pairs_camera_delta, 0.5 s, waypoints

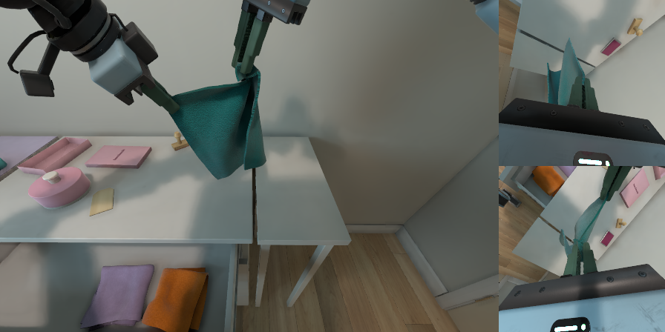R -10 -168 294, -32 63 71, -78 -60 18, 7. L -143 -112 328, 31 31 90, -46 -78 43, 3. Base. Head 0 42. Camera 1244, 0 -74 -67

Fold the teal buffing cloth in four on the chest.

R: position x=-13 y=+34 z=-1 rotation rx=+1.6 ry=-3.8 rz=-15.6 grip=-2 | L: position x=-34 y=+8 z=-10 rotation rx=-7.9 ry=+4.2 rz=+11.8 grip=-3 | base forward=+0 left=+0 turn_left=+0.0
